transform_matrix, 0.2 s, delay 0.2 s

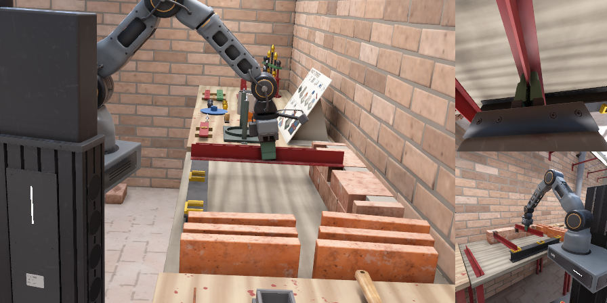R 161 -482 909, 4 -14 -99, -97 -25 0, 3. Base. Camera -1250 -672 1298, 94 20 -26, 23 -97 6
matrix: 0.249 -0.968 0.037 0.161 -0.958 -0.251 -0.137 -0.482 0.142 -0.001 -0.990 0.909; gripper: 0.003
base: 0.000 0.000 0.000

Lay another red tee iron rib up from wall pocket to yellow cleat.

matrix: 0.249 -0.968 0.037 0.162 -0.958 -0.251 -0.138 -0.485 0.142 -0.001 -0.990 0.903; gripper: 0.000
